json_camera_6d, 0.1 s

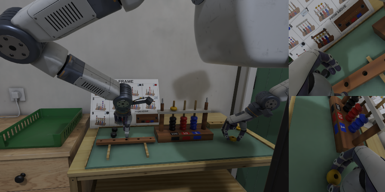R 425 200 749, -1 97 25, -92 -11 38, 27, tips 14 25 124, 24 67 125, 6 67 125, -10 40 62, -21 40 56. L -81 162 714, -2 97 25, 13 25 -96, 46, tips 15 -16 124, 23 -77 125, 6 -77 125, -10 -41 66, -21 -39 60. Base. Camera 411, 2 -97 -25
{"right": {"position": [0.425, 0.200, 0.749], "rotation": [-0.397, 0.225, -0.890, -0.918, -0.112, 0.381], "gripper": 0.027, "thumb": [0.014, 0.025, 0.124], "index": [0.024, 0.067, 0.125], "middle": [0.006, 0.067, 0.125], "ring": [-0.010, 0.040, 0.062], "little": [-0.021, 0.040, 0.056]}, "left": {"position": [-0.081, 0.162, 0.714], "rotation": [0.991, -0.016, 0.132, 0.132, 0.250, -0.959], "gripper": 0.046, "thumb": [0.015, -0.016, 0.124], "index": [0.023, -0.077, 0.125], "middle": [0.006, -0.077, 0.125], "ring": [-0.010, -0.041, 0.066], "little": [-0.021, -0.039, 0.060]}, "base": [0.000, 0.000, 0.000]}

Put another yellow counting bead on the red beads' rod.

{"right": {"position": [0.388, 0.167, 0.737], "rotation": [-0.428, 0.220, -0.876, -0.904, -0.120, 0.411], "gripper": 0.012, "thumb": [0.016, 0.035, 0.122], "index": [0.023, 0.061, 0.124], "middle": [0.006, 0.063, 0.124], "ring": [-0.010, 0.040, 0.059], "little": [-0.020, 0.039, 0.055]}, "left": {"position": [-0.081, 0.162, 0.713], "rotation": [0.991, -0.016, 0.132, 0.132, 0.250, -0.959], "gripper": 0.046, "thumb": [0.015, -0.016, 0.124], "index": [0.023, -0.077, 0.125], "middle": [0.006, -0.077, 0.125], "ring": [-0.010, -0.041, 0.066], "little": [-0.021, -0.039, 0.059]}, "base": [0.000, 0.000, 0.000]}
